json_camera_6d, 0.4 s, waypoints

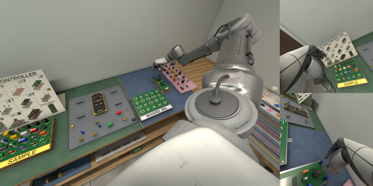R 142 -170 869, -4 65 76, -93 -29 20, 10, tips 15 32 134, 16 69 136, 7 47 80, -10 43 71. L -600 63 235, 0 66 75, 63 58 -51, 104, tips 9 10 133, 25 -112 135, 6 -113 135, -11 -113 131. Base. Head -39 48. Camera 637, 0 -66 -75
{"right": {"position": [0.142, -0.170, 0.869], "rotation": [-0.353, 0.705, -0.615, -0.935, -0.293, 0.200], "gripper": 0.010, "thumb": [0.015, 0.032, 0.134], "index": [0.016, 0.069, 0.136], "middle": [0.007, 0.047, 0.080], "ring": [-0.010, 0.043, 0.071]}, "left": {"position": [-0.600, 0.063, 0.235], "rotation": [0.773, -0.474, 0.421, 0.634, 0.578, -0.514], "gripper": 0.104, "thumb": [0.009, 0.010, 0.133], "index": [0.025, -0.112, 0.135], "middle": [0.006, -0.113, 0.135], "ring": [-0.011, -0.113, 0.131]}, "base": [0.000, 0.000, 0.000], "head": [-0.686, 0.844]}

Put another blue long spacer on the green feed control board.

{"right": {"position": [0.042, -0.088, 0.796], "rotation": [-0.314, 0.708, -0.632, -0.949, -0.260, 0.179], "gripper": 0.010, "thumb": [0.015, 0.032, 0.134], "index": [0.016, 0.069, 0.136], "middle": [0.007, 0.047, 0.079], "ring": [-0.010, 0.043, 0.070]}, "left": {"position": [-0.600, 0.064, 0.235], "rotation": [0.773, -0.475, 0.419, 0.634, 0.578, -0.514], "gripper": 0.104, "thumb": [0.009, 0.010, 0.133], "index": [0.025, -0.112, 0.135], "middle": [0.006, -0.113, 0.135], "ring": [-0.011, -0.113, 0.131]}, "base": [0.000, 0.000, 0.000], "head": [-0.684, 0.844]}
